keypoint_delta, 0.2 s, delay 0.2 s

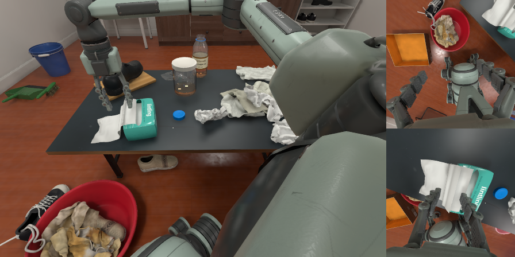R -237 324 441, 0 100 0, 98 0 22, 50. L -358 138 126, 0 100 0, 63 0 78, 116. Camera 426, 0 71 71, 100 0 0

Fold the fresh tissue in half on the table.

R500517500500500501500500501 L500500500503500503497500496
